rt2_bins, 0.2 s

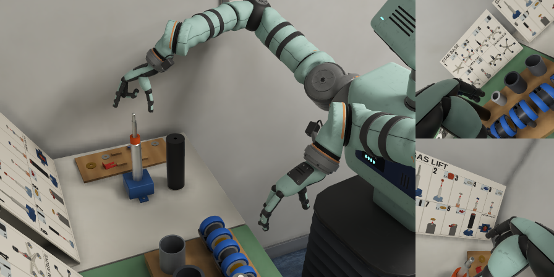R 510 -462 265, 20 22 -95, 75 -66 0, 53, tips 13 -5 104, 13 86 105, 5 37 63. L 406 20 255, 0 0 -100, -100 0 0, 81, tips 13 10 103, 18 -89 104, 3 -89 105. Base. Camera 877 517 873, -42 -71 -56, -87 50 3

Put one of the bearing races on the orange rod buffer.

0 117 113 108 123 132 135 138 128 135 120 129 123 122 128 128 128 128 128 128 128 128 128 0 128 128 128 128 128 128 128 128 128 128 128 128
